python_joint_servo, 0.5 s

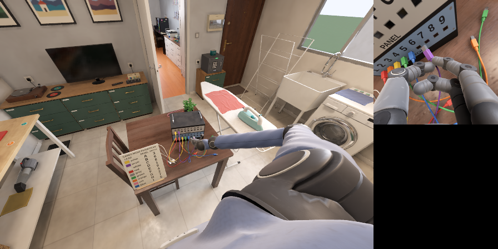R joints 21 63 -62 104 -4 -55 -137, 707 -514 811, 62 -28 -73, -72 -57 -40, 0, tips 0 -13 169, 15 0 170, -15 -25 119. Torso joints 917. Base. Camera 124 -54 1737, 61 -39 -69, -54 -84 0
arm.servo_j([0.370, 1.104, -1.084, 1.815, -0.062, -0.962, -2.389])
arm.gripper.move(0.000)
arm.move_thumb(0.000, -0.013, 0.169)
arm.move_index(0.015, 0.000, 0.170)
arm.move_middle(-0.015, -0.025, 0.119)
torso.move(0.917)
base.move(0.000, 0.000, 0.000)

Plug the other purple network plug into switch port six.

arm.servo_j([0.304, 0.934, -0.746, 1.763, -0.771, -1.271, -1.985])
arm.move_thumb(0.000, -0.008, 0.166)
arm.move_index(0.014, -0.010, 0.164)
